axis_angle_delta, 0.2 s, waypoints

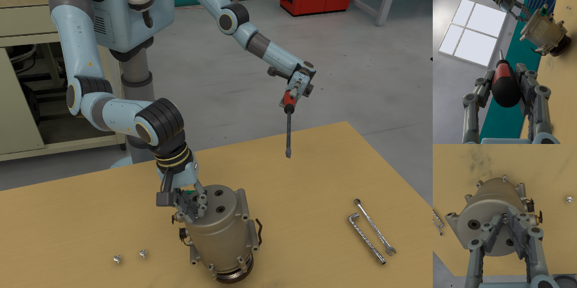R 597 -540 226, 27 4 -96, -88 -39 -27, 7. L 639 -84 253, 11 -98 14, -22 -17 -96, 30. Camera 851 -938 824, -35 67 -65, 88 47 1

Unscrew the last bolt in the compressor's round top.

right position: -0.1 0.0 0.0; rotation: -0.27 -0.05 0.96 30.7; gripper: 0.6
left position: 0.0 0.0 0.1; rotation: -0.97 -0.25 0.04 0.2; gripper: 0.1
